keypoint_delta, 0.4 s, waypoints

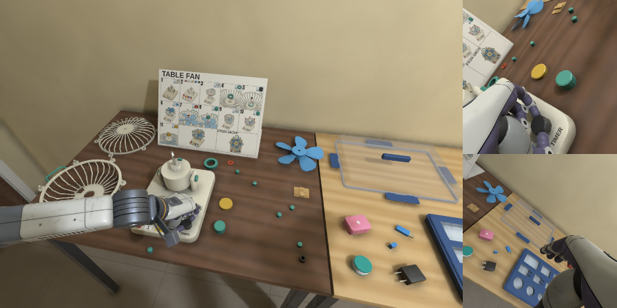R 483 213 65, 0 100 0, 17 0 98, 96, tips 15 -12 123, 21 106 124, 4 106 125, -13 107 122, -28 104 102. L -128 602 333, -1 100 1, -65 1 -76, 13, tips 17 -27 107, 18 -65 108, 7 -45 63, -10 -42 56, -22 -42 51. Base. Head 10 44. Camera 638, 0 69 72, 100 0 0

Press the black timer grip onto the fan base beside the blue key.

L500513500508500510492500491t503481491i503519490m500501500r500500500l500500501
